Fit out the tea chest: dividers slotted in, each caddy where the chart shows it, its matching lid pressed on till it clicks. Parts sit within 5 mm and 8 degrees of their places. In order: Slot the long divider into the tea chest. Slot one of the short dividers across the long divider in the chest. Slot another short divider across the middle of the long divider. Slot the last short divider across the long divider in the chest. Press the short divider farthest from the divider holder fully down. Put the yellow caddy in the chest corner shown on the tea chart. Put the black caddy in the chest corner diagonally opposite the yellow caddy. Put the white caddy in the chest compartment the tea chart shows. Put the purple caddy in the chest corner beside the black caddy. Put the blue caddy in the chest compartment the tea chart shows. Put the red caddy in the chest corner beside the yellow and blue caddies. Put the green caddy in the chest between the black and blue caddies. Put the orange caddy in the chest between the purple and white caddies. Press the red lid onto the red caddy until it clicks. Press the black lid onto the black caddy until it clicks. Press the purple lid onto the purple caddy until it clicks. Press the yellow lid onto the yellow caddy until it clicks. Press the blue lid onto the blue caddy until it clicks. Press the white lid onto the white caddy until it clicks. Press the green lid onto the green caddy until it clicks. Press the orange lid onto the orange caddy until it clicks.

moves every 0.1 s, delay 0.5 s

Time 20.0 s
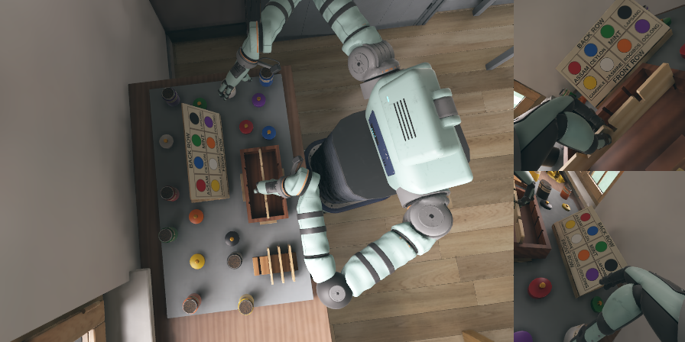C582 R481735349500600500419500441081t513490603i518589604m503590605e539706424 L504758272494600501599506513001t512468604i517454605m503454605e549711202

hold
hold
Lt501490497i501508497m500503499
Lt500497499i500503499m500501499
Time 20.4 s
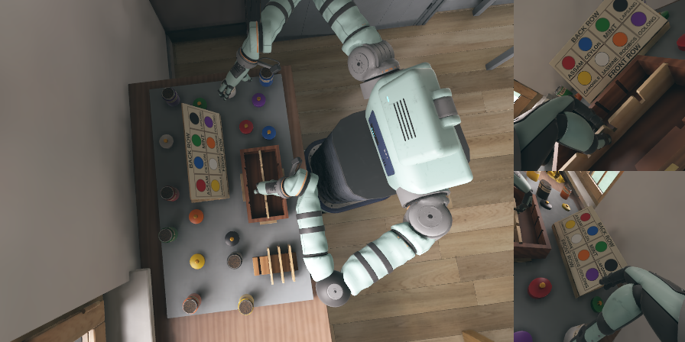C582 R481735349500600500419500441081t513490603i518589604m503590605e539706424 L504763272494600501599506512001t512468604i517454605m503454605e550715202

Lt500501500i500499500m500499500
Lt500501500i499498500m500498500
Lt500502500i499498500m500498500
Lt500502500i499498500m500497500
Lt500506500i500493500m500494500
Lt501505500
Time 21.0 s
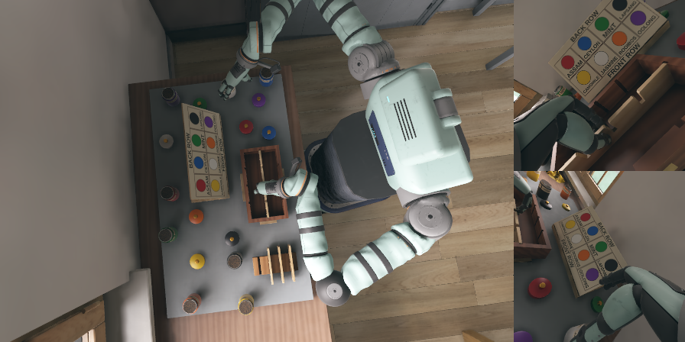C582 R481735349500600500419500441081t513490603i518589604m503590605e539706424 L504763272494600501599506513003t511469604i517454606m503453605e550715202

L501498499i501495500
Li501498500
Lm501499500
hold
hold
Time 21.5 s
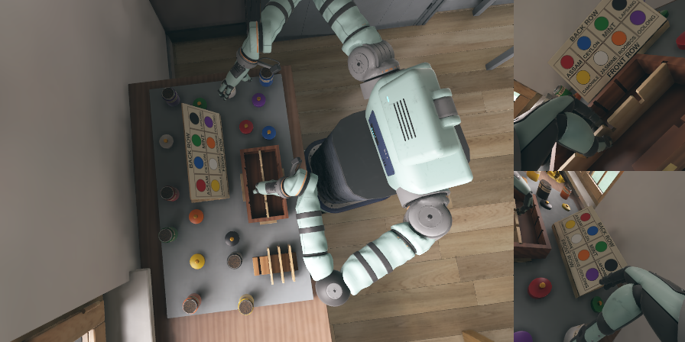C582 R481735349500600500419500441081t513490603i518589604m503590605e539706424 L504764272494600501599506512011t511473604i516449605m503449605e550715202

hold
L501495500
L502486500
L502477497
L502471488
L503471477
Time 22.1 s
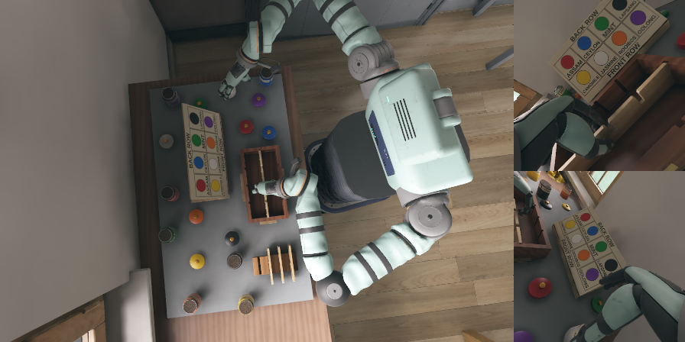C582 R481735349500600500419500441081t513490603i518589604m503590605e539706424 L504764272494600501599506512017t512475604i517446605m504446605e550715202

L504475464500500499500
L504481454499500498500
L504487450499500497500
L504491448499499497500
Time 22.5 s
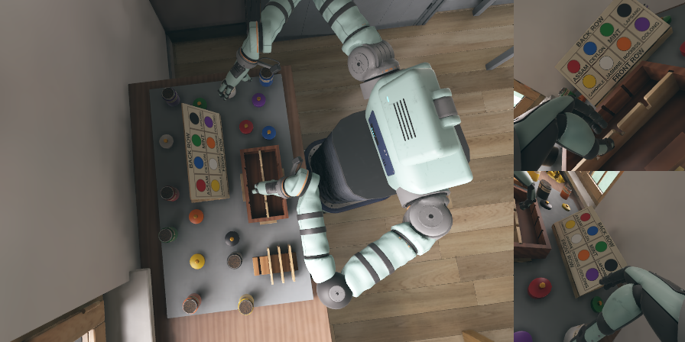C582 R481735349500600500419500441081t513490603i518589604m503590605e539706424 L504757271494600501599506512017t512475604i517446605m504446605e550711201

L504494448499499497500
L504497448
L504500448499500499500
L505503448
